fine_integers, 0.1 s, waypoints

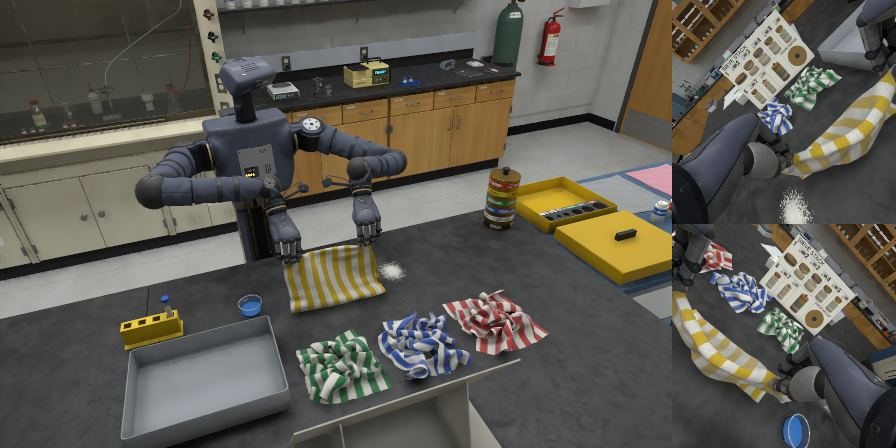R 543 -18 156, 7 0 -100, 100 5 7, 0, tips 16 39 126, 23 52 126, 4 51 127, -13 47 122, -28 49 110. L 570 188 163, 9 -3 -100, -96 28 -9, 0, tips 14 -41 125, 20 -48 125, 4 -49 126, -13 -47 121, -28 -49 109. Base. Camera 1549 -281 899, -79 31 -52, 40 92 -5
54311,-1818,15625,21277,22399,849,0,1616,3872,12567,2311,5242,12590,356,5080,12709,-1256,4721,12167,-2798,4927,10953,56982,18788,16272,-18479,24692,-1165,0,1435,-4114,12451,2026,-4831,12496,409,-4917,12646,-1271,-4705,12113,-2760,-4873,10911,0,0,0

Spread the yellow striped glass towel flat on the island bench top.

54628,-1860,18574,21189,22339,975,0,1723,6553,11438,2023,3906,12016,469,4076,12185,-1255,4791,12166,-2770,4964,10951,57127,18829,18670,-18549,24556,-1277,0,1772,-6438,11506,1919,-3532,11968,454,-4109,12214,-1271,-4790,12112,-2774,-4895,10908,-1,1,-1
